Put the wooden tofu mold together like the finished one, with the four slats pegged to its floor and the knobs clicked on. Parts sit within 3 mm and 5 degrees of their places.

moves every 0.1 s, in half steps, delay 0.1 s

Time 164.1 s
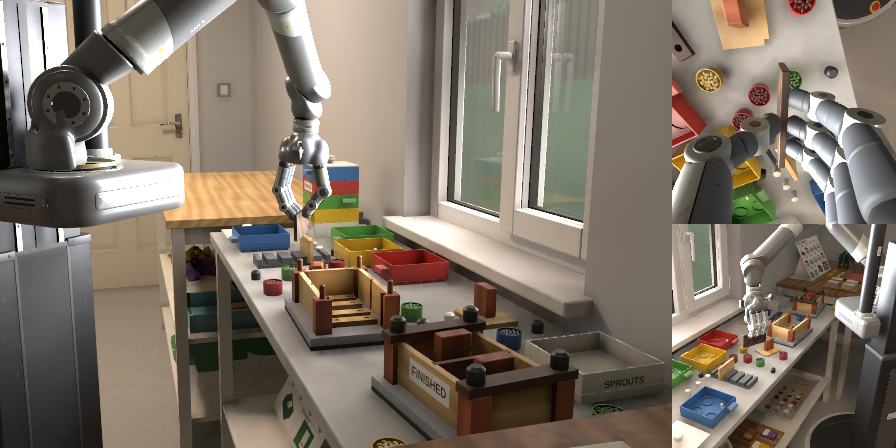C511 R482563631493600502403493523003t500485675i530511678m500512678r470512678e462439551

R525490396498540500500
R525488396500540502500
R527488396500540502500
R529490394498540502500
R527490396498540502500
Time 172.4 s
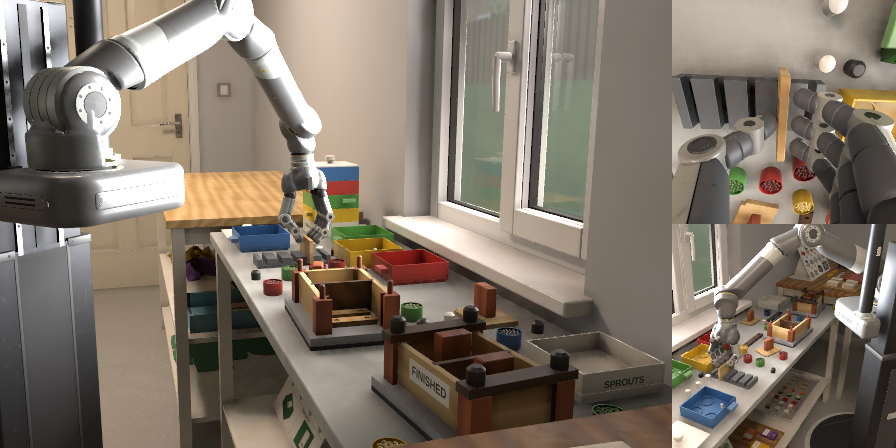C511 R483586673505600501596495529014t500480676i530518678m500518678r470518678e443459600

R500500500
hold
Rt500504500i500495500m500496500r500496500
Rt500505500i500494500
Rt500505500i500494499m500495500r500496500
Rt500505500i500494499m500495500r500495500
Rt500499500i500499500m500499500r500495500
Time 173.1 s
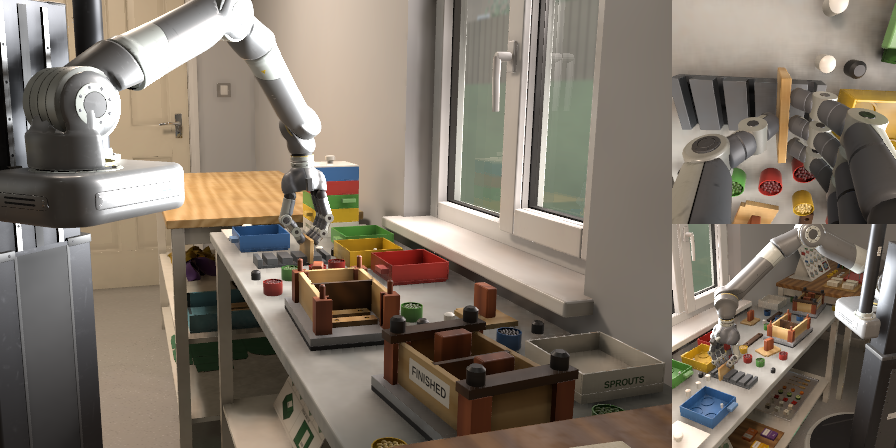C511 R483587673505600502596494529007t500483676i530514679m500514678r470514678e444460600

Rt500503498i500498499m500499499r500499499
Rt500509496i500495498m500497498r500498498
Rt500515494i500493497m500494498r500496498
Rt500516494i500492497m500493498r500494498
hold
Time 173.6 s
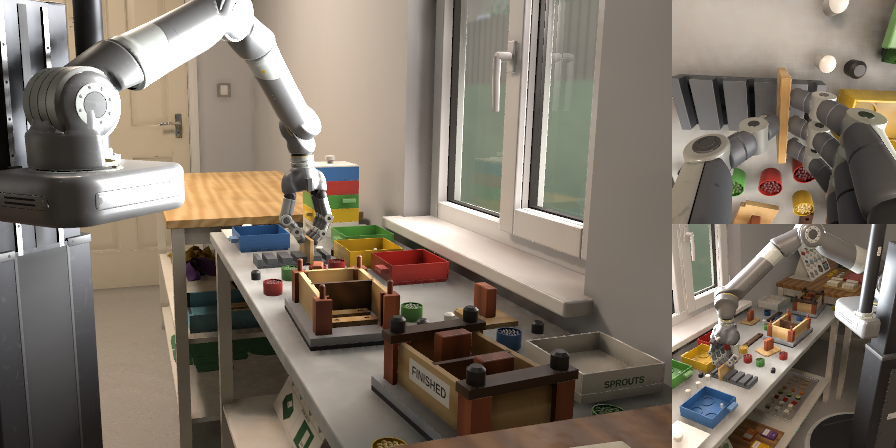C511 R483587673505600502596494529005t500485676i530513678m500513678r470513678e444460600

Rt500514494m500493497r500493497
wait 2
R500480500
R500456496
R502432482
R506422464500498500500
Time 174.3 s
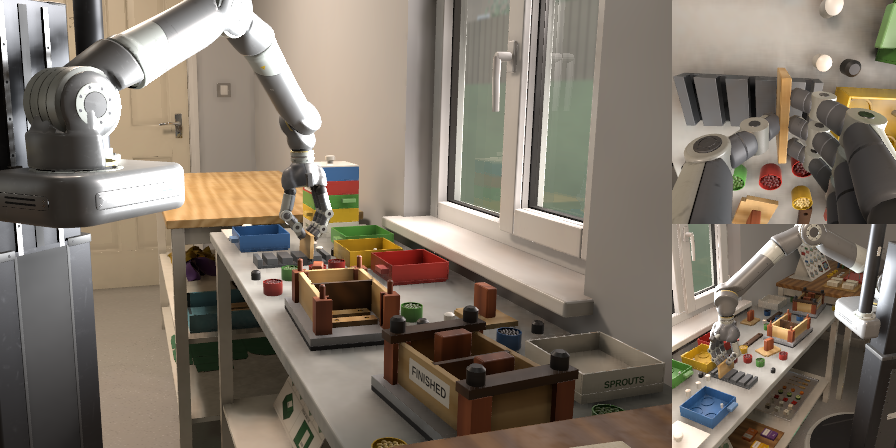C511 R483582672505600502596494529005t500485676i530513678m500513678r470513678e443457598

R516438434500482500500
R520464408500466498500
R525478394500464500500
R523482394500466500500
R523484394500468500500
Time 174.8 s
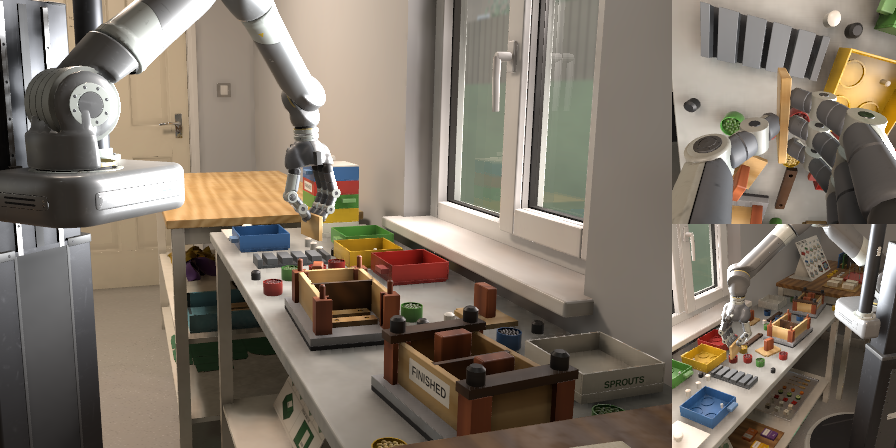C511 R487568653506600504588493547005t500485676i530513678m500513678r470513678e444440582

R521486394498468500500
R521484394498468500500
R523484394500470500500
R523484392500470500500
R521484394500468500500
